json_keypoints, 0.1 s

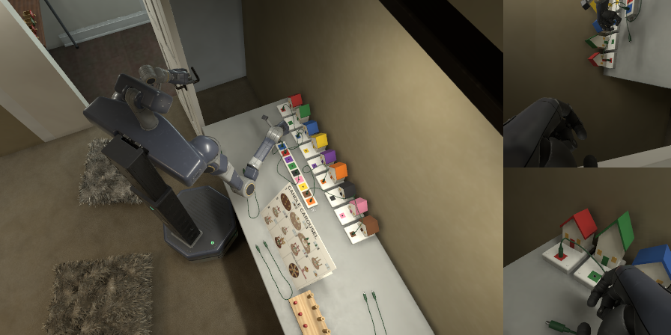R 583 -239 80, 14 44 -89, 95 -31 0, 11, tips 17 28 106, 17 66 108, 6 43 74, -10 41 66, -22 39 59. L 419 220 355, 55 32 -77, -50 86 0, 12, tips 18 -28 106, 18 -65 107, 7 -44 75, -10 -41 66, -21 -39 59. Base. Camera -297 -732 1607, 35 28 -89, 56 -82 -3
{"right": {"points": [566.7, -292.1, 186.1, 568.4, -234.5, 79.7, 598.3, -244.3, 79.6], "thumb": [17.5, 27.9, 106.3], "index": [17.4, 65.5, 108.1], "middle": [6.5, 43.3, 74.2], "ring": [-10.3, 40.7, 66.4], "little": [-21.7, 39.0, 59.2]}, "left": {"points": [352.4, 181.5, 446.5, 410.9, 233.9, 354.5, 426.9, 206.6, 354.5], "thumb": [17.6, -28.0, 106.3], "index": [17.6, -65.4, 107.4], "middle": [6.5, -44.0, 74.7], "ring": [-10.3, -40.6, 66.0], "little": [-21.3, -39.5, 59.3]}, "base": [0.0, 0.0, 0.000]}

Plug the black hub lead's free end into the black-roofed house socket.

{"right": {"points": [573.1, -273.8, 163.3, 573.9, -216.6, 56.7, 604.0, -225.8, 56.6], "thumb": [17.4, 27.2, 106.1], "index": [17.3, 66.1, 108.1], "middle": [6.4, 43.4, 75.0], "ring": [-10.3, 40.9, 66.5], "little": [-21.4, 39.0, 59.3]}, "left": {"points": [352.6, 181.5, 446.5, 411.0, 234.2, 354.4, 427.2, 206.3, 354.4], "thumb": [17.6, -27.1, 106.2], "index": [17.6, -65.2, 107.4], "middle": [6.5, -43.5, 74.2], "ring": [-10.7, -40.2, 66.2], "little": [-21.6, -39.4, 59.6]}, "base": [0.1, 0.1, 0.001]}
